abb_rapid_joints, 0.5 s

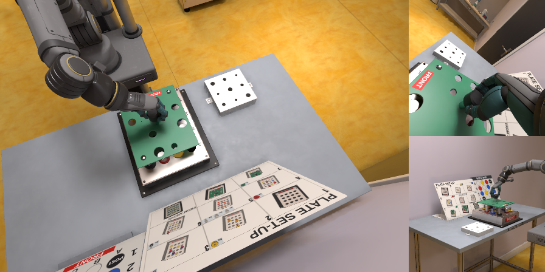R joints 1 14 5 91 36 64 -78, 489 125 168, 0 0 -100, 36 93 0, 23, tips 12 21 104, 17 59 106, 3 56 105. Torso joints 493. Base. Camera 786 159 660, -35 13 -93, 39 92 -1
MoveAbsJ [1.3,13.8,5.1,90.5,36.1,64.0,-78.5], vmax, fine, tool0;
g_MoveTo 23.5;
Set_thumb [12.4,21.3,104.4];
Set_index [17.4,58.7,105.5];
Set_middle [3.0,55.9,105.1];
Set_torso [493.0];
Set_base [0.0,0.0,0.0];

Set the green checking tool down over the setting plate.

MoveAbsJ [1.4,14.0,5.1,91.5,36.5,63.1,-79.3], vmax, fine, tool0;
g_MoveTo 8.8;
Set_thumb [14.7,48.2,94.4];
Set_index [16.8,39.4,99.0];
Set_middle [4.2,48.0,101.5];
Set_base [0.1,-0.2,0.0];
